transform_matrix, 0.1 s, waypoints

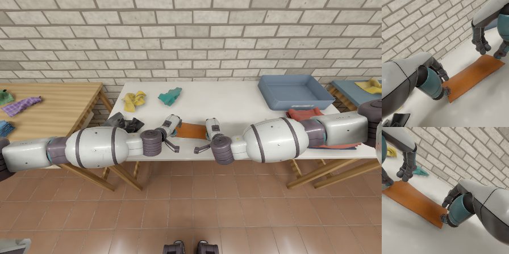R 606 -101 873, 41 0 -91, 91 -1 41, 21, tips 21 37 153, 30 79 154, 6 79 154. L 626 78 874, 40 -12 -91, -87 25 -42, 20, tips 21 -38 153, 30 -78 154, 6 -79 154. Base. Head 0 52. Camera 162 0 1484, 62 0 -79, 0 -100 0
right matrix: 0.006 0.911 0.413 0.606 1.000 -0.005 -0.002 -0.101 0.000 0.413 -0.911 0.873; gripper: 0.021; thumb: 0.021 0.037 0.153; index: 0.030 0.079 0.154; middle: 0.006 0.079 0.154
left matrix: -0.280 -0.872 0.400 0.626 -0.960 0.255 -0.117 0.078 0.000 -0.417 -0.909 0.874; gripper: 0.020; thumb: 0.021 -0.038 0.153; index: 0.030 -0.078 0.154; middle: 0.006 -0.079 0.154
base: 0.000 0.000 0.000
head: -0.001 0.907

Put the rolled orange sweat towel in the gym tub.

right matrix: 0.006 0.957 0.290 0.617 1.000 -0.005 -0.002 -0.101 -0.001 0.290 -0.957 0.886; gripper: 0.025; thumb: 0.021 0.035 0.153; index: 0.030 0.080 0.154; middle: 0.006 0.082 0.154
left matrix: -0.280 -0.916 0.286 0.637 -0.960 0.267 -0.084 0.074 0.001 -0.299 -0.954 0.887; gripper: 0.023; thumb: 0.021 -0.037 0.153; index: 0.030 -0.079 0.154; middle: 0.006 -0.080 0.154
head: 0.015 0.905
